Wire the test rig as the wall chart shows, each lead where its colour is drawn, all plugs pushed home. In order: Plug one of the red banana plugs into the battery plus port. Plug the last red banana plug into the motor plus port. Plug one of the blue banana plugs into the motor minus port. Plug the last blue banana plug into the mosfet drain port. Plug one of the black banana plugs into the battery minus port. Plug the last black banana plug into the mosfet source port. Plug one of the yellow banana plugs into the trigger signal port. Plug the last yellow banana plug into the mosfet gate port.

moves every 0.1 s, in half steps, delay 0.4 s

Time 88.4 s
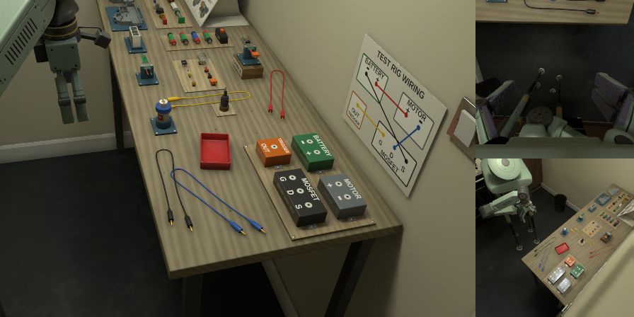C539 R435640453502600505533504406120e401625379

hold
R500494500
R500480500e500482500
R500464500e500464500
R500452500e500452500
R500456500e500456500
R500462500e501460498
R500480500e501476498
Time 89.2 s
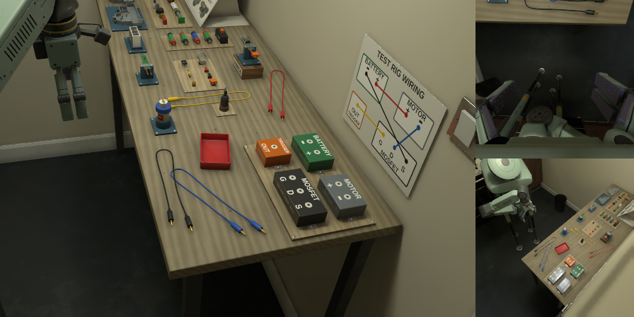C539 R435635453502600505533504406120e401621380

hold
hold
hold
hold
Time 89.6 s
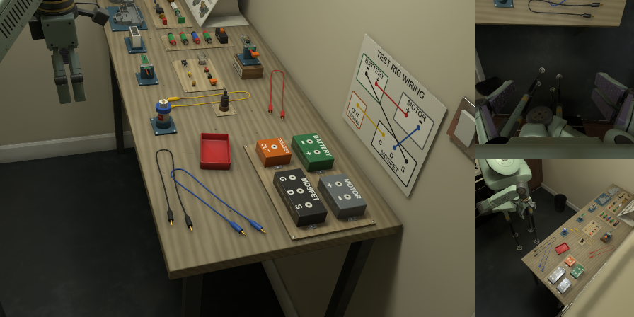C539 R435628453502600505533504406120e401613379

R502500501
R517502493505502497500e494504494
R549508478513508494500e483516480
R589516451521514486500e469530465
R630526416527518475500e453544451
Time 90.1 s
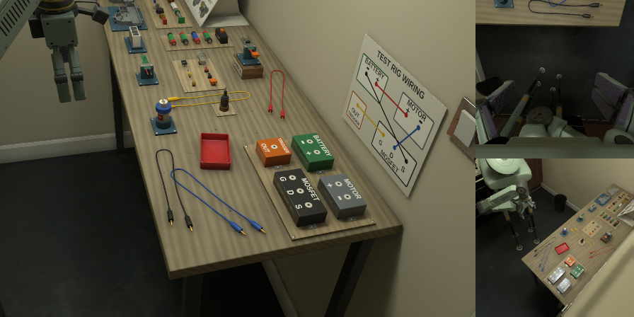C539 R435628452502600505533504406120e401613379

R654534369526524464500e434556443
R661544314520528456500e418566440
R648556264510532451500e405574442
R616568231497532451500e398576450
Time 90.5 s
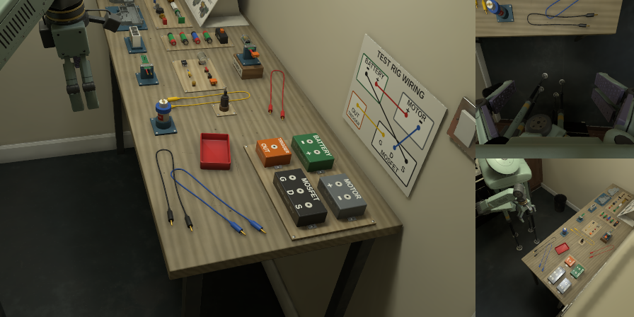C539 R448630446510598515527512404120e395619373

R571570229487530456500e400570464
R532568250478526464500e407564474
R505560296477522474500e421550485
R492544361482516484500e446532493
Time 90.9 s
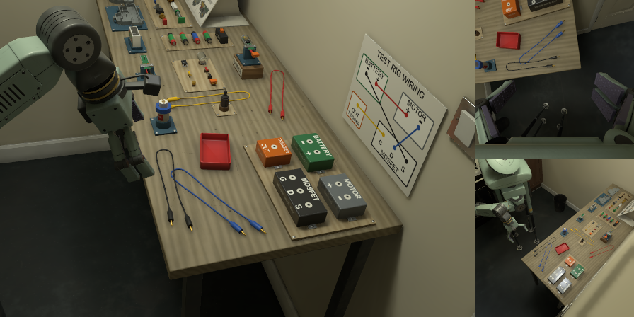C539 R479641405542588521513517402120e378633362

R492522426489510490500
R497506476495504496500
R499500497
hold
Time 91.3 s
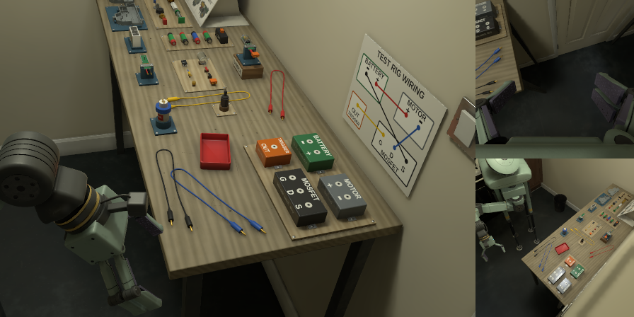C539 R484654357562578502499503400120e363644358

hold
B503502504
B511509516
B522518533
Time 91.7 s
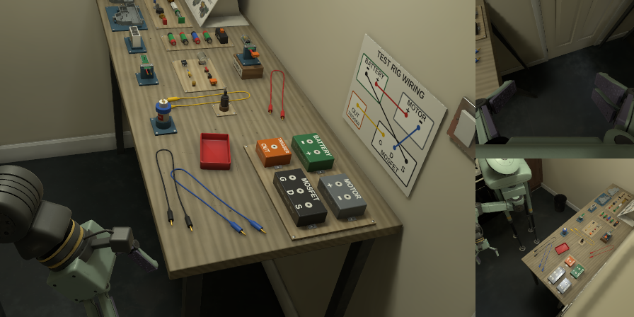C539 R484656352564577498497500400120e361645358

B532527549
B538534561
B541538566
B542538566
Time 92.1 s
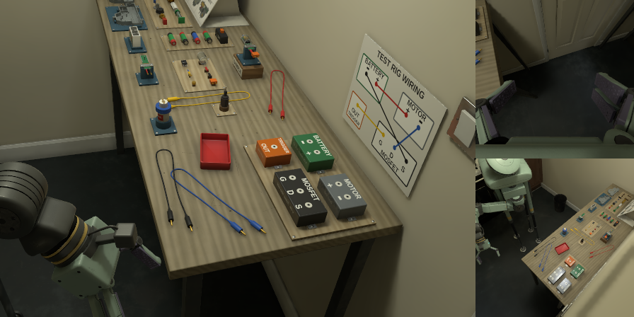C539 R489656358565576500499501400120e369645364

B538533558
B531526548
B520517533
B509508516
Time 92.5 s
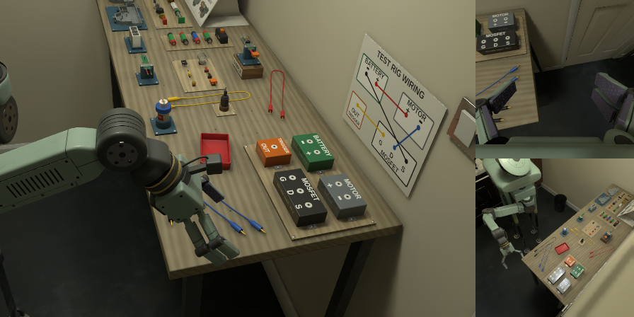C539 R518656406563577511517500401120e401645391

R498498496
hold
hold
hold
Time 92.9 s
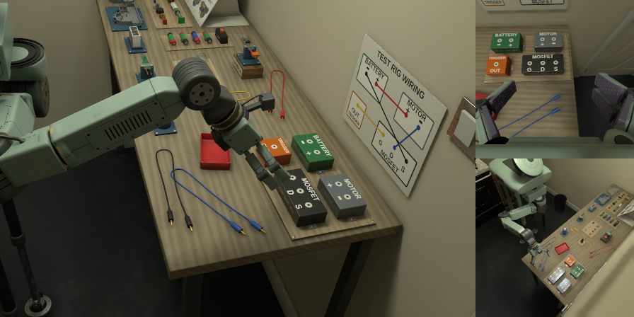C539 R534656443561577518529500404120e416644409

hold
hold
E499500
E484499
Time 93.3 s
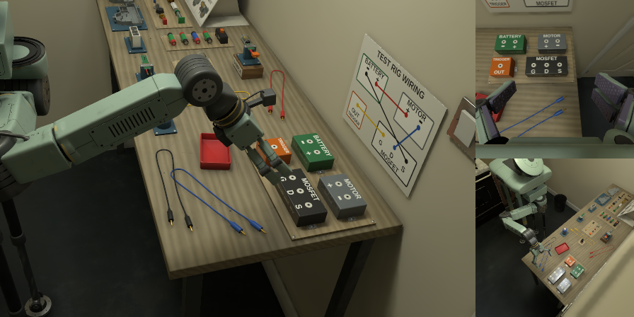C539 R533656442561577519529500404120e416645408

E456498
E421496
E394494
E382493
E390494
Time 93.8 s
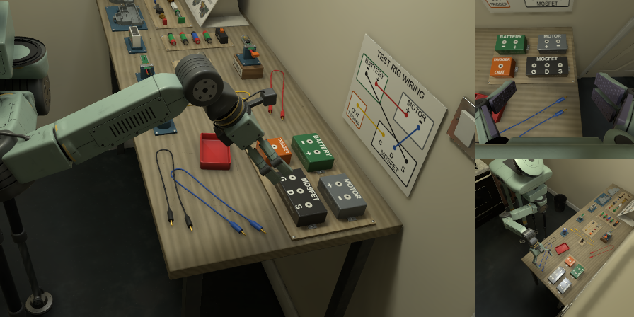C539 R534656442561577519529500404120e416645408

E415495
hold
hold
hold
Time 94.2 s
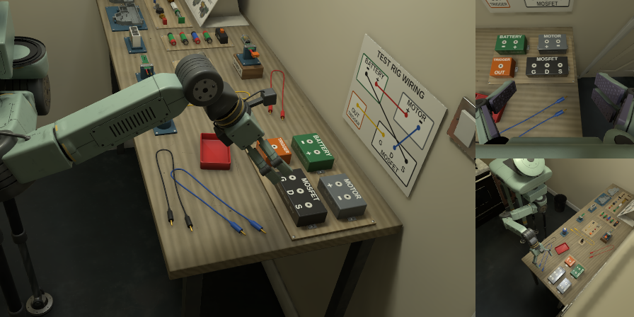C539 R534656442561577519529500404120e416645408

hold
hold
hold
hold
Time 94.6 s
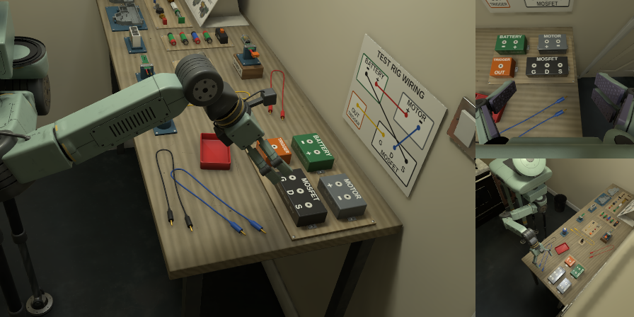C539 R534656442561577519529500404120e416645408

R503496516494498506460
R506494538487494515460
R513498570477486519460
R516504593471478521460
R519510607469470521460
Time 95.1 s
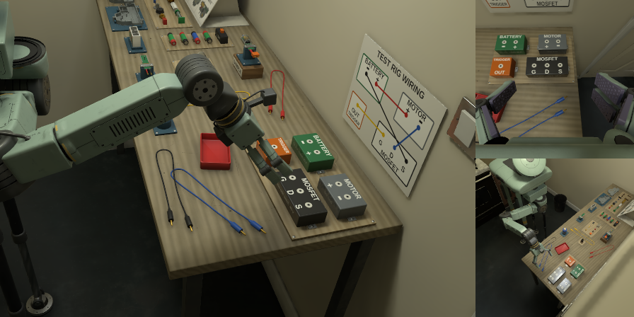C539 R534656443560578518529500404120e417643409

R519512611469466521460e597470566
R519516611471464521460e601490570
R519518611473462519460e597492578
R519520613475462519460
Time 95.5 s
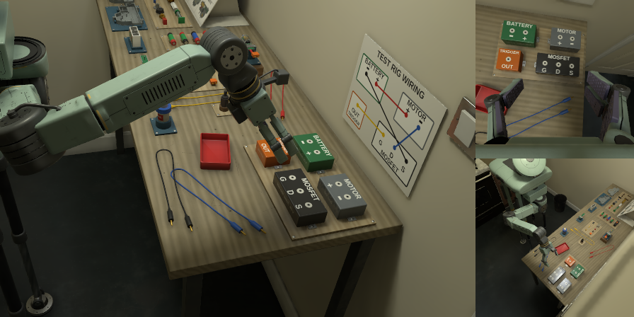C539 R537656460546588510544488411093e432632418

R519522615475460519460
R521524613479460519466
R521526613481460519500
R519528613483462519500
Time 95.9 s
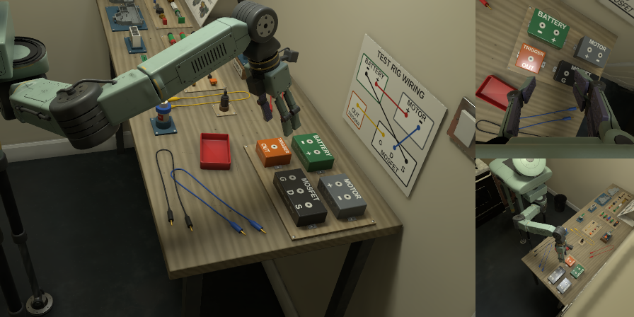C539 R541660484530595502568480430056e452630434

R519532617485460519500
R519538615487462519500
R521542615489462518500
R521550615491466518500
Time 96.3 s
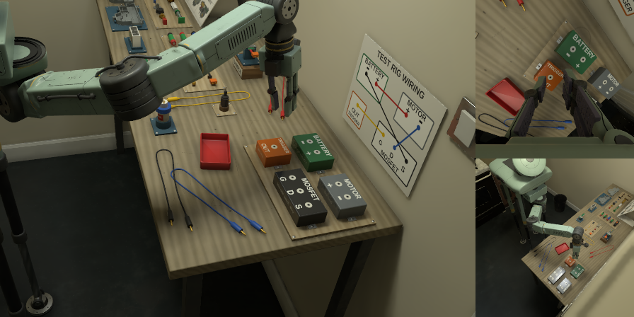C539 R546665507516599495588483455022e468629456

R521556611491472514500
R518566599494480510500
R515570579496488506500
R510562548
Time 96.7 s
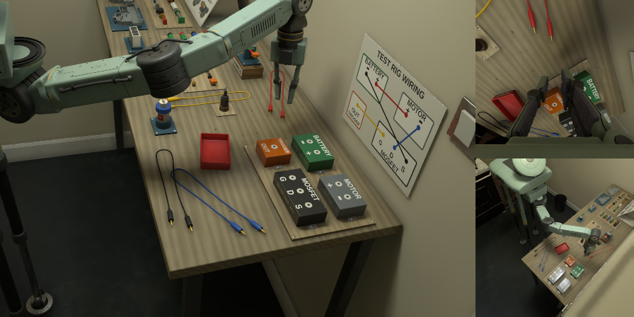C539 R550674531504599489598494482022e478634484

R505542522
R504520504
R502508500
hold
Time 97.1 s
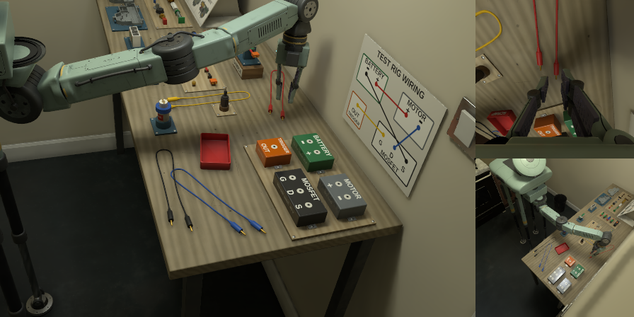C539 R553687548498599486600501492022e480643507

hold
hold
hold
hold
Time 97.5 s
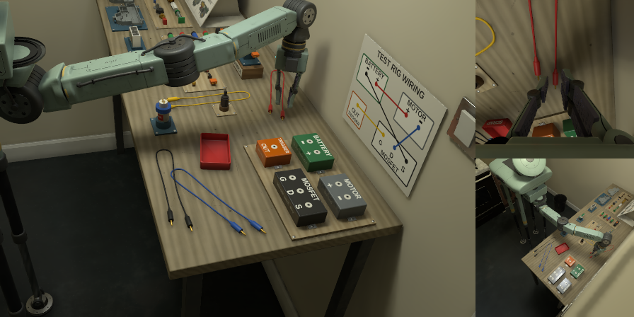C539 R553690549499599486600500492022e480644507

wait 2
R500506498
R500514498
R502518500
R502518502
R500522502
R500526500
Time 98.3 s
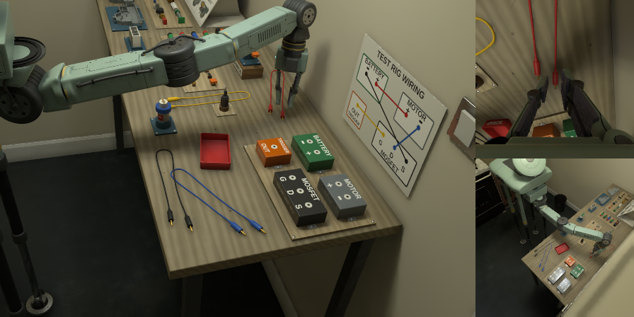C539 R553691548499599486600500492022e481645506

R500522498
R500516498
hold
hold
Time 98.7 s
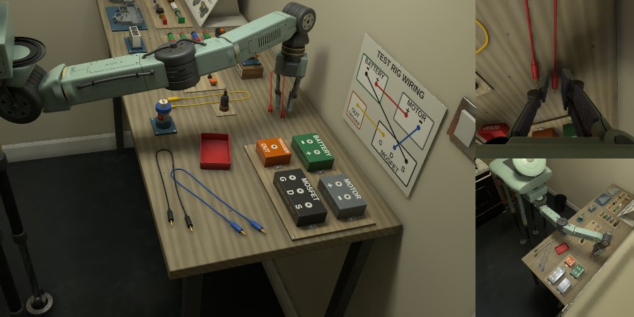C539 R554695549499599486600500492022e481647505

hold
hold
R500502500500500502478
hold
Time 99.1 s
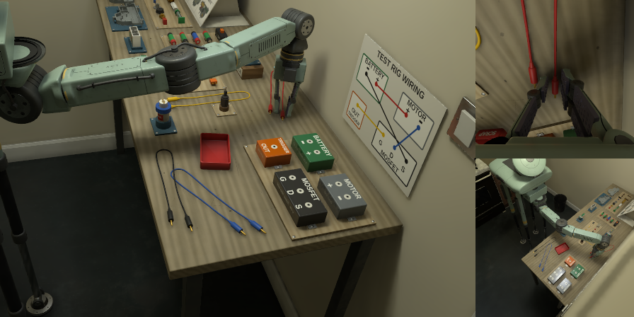C539 R554697548499599486600500492022e482647504

hold
hold
hold
hold
hold
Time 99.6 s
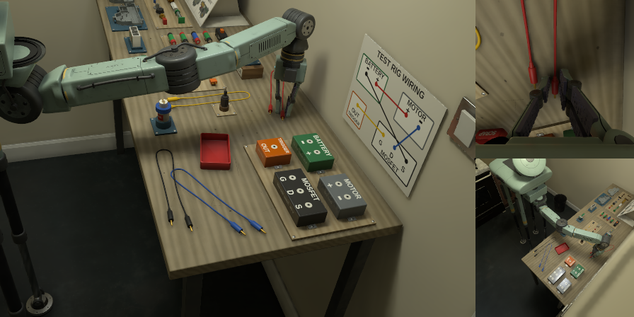C539 R554698548499599487600500492011e482648504

hold
hold
hold
R500478498496500496500
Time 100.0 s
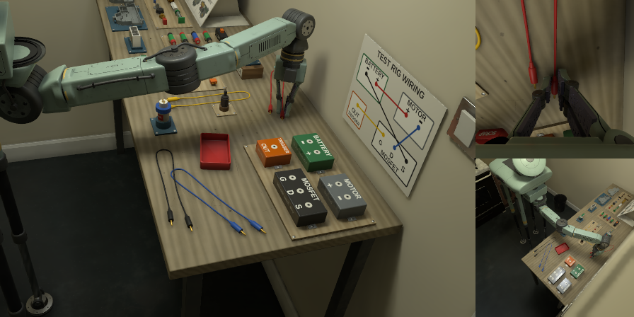C539 R554698548499599486600500492011e482648504

R502454494490502490500
R505432484481514479500
R509428472477528469500
R512434461476542461500
R512448457478550457500
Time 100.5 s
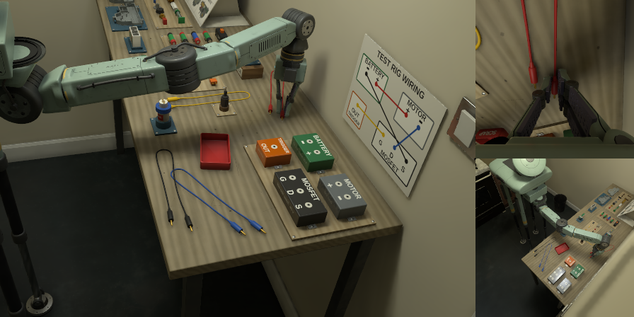C539 R554695548500599485600498492010e481645505

R514458455484554453500
R514464453488558448500
R514472453494556444500
R514476453495556440500
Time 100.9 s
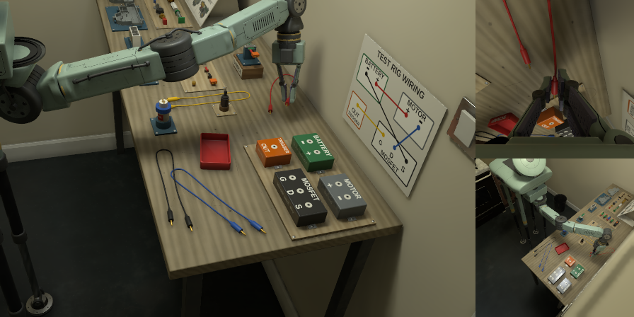C539 R556681542517593467592473472010e479636501

R514478451499556438500
R512482449503554436500
R514484449507550434500
R514488449511546429500
